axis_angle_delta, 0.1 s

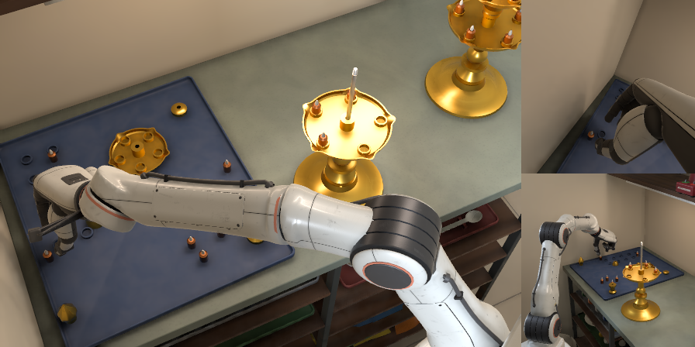R 696 423 76, 8 29 -95, 99 -10 6, 22, tips 21 36 176, 21 98 178, 9 62 105, -14 57 94, -30 55 84. Base. Camera -40 506 1182, 46 -34 -82, -60 -80 -1

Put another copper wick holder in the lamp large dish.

position: 0.0 0.3 -0.3; gripper: 2.2; thumb: 0.0 -0.1 0.0; index: -0.1 0.0 0.0; middle: 0.0 0.0 0.0; little: 0.0 0.0 0.0
base: 0.0 0.0 0.0
